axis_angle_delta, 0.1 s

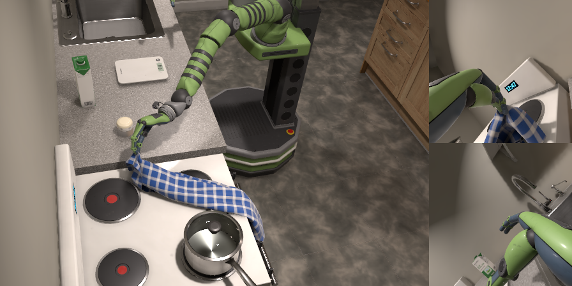R 562 -3 1104, 48 88 2, 85 -47 22, 118, tips 15 -28 141, 23 110 144, 6 110 144. L 798 867 1027, 49 56 -67, -61 -32 -72, 0, tips 9 -44 144, 20 -33 140, 6 -56 145. Camera 905 1989 2214, -23 -66 -71, -96 26 7

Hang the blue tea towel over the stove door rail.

right position: 0.0 0.0 0.0; rotation: 0.67 -0.73 0.08 0.1
left position: 0.4 -0.2 -3.6; rotation: -0.49 0.87 0.00 0.8; gripper: 0.0; thumb: 0.8 -3.1 -0.8; index: -0.3 1.0 -0.6; middle: 0.0 1.4 -0.7
